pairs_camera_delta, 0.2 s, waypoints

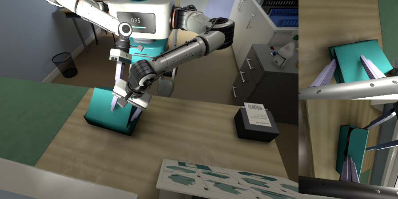R -151 -61 708, -16 97 17, -30 12 -95, 0. L -112 57 628, -36 52 77, -88 -47 -10, 83. Base. Camera 1335, -6 -67 -74

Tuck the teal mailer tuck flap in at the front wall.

R: position x=-1 y=+20 z=+5 rotation rx=+5.7 ry=+1.6 rz=-1.9 | L: position x=+4 y=+15 z=+17 rotation rx=+1.0 ry=-0.1 rz=+0.7 grip=+2 | base forward=+0 left=+0 turn_left=+0.0
